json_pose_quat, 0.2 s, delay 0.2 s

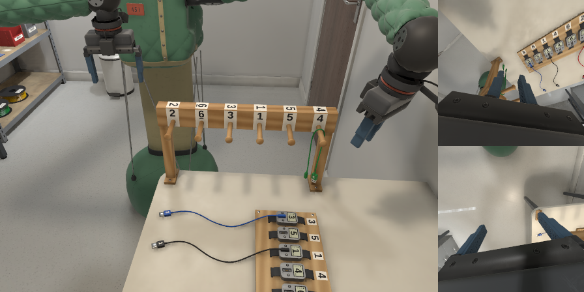R 642 -18 1037, 0 0 -100, 0 100 0, 110. L 926 536 1024, -14 -18 -97, 60 -79 6, 31. Camera 1477 223 1419, -80 3 -60, 4 100 -1
{"right": {"position": [0.642, -0.018, 1.037], "rotation": [0.001, 0.000, -1.000, 0.001], "gripper": 0.110}, "left": {"position": [0.926, 0.536, 1.024], "rotation": [0.062, 0.942, 0.315, -0.095], "gripper": 0.031}}

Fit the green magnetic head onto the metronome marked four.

{"right": {"position": [0.641, -0.018, 1.037]}, "left": {"position": [0.909, 0.515, 0.943], "rotation": [0.108, 0.920, 0.302, -0.225], "gripper": 0.028}}
